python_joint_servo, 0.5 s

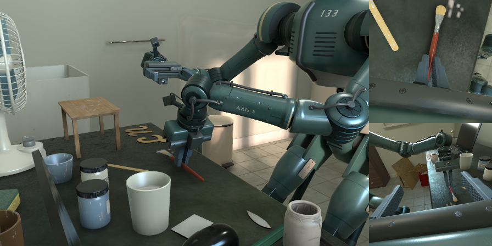R joints 31 39 -13 88 -56 83 -72, 476 -182 200, 0 99 -12, 100 0 8, 110. L joints 56 16 -51 71 66 -85 134, 552 39 26, 3 -40 -91, -100 -6 0, 9. Torso joints 303. Camera 878 790 367, -39 -87 -28, -91 41 -2
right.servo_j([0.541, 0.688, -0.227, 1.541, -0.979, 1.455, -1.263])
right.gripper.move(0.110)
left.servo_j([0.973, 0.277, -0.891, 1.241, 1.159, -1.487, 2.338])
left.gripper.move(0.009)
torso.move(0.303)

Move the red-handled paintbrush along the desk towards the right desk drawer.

left.servo_j([0.961, 0.274, -0.893, 1.229, 1.152, -1.471, 2.325])
left.gripper.move(0.006)
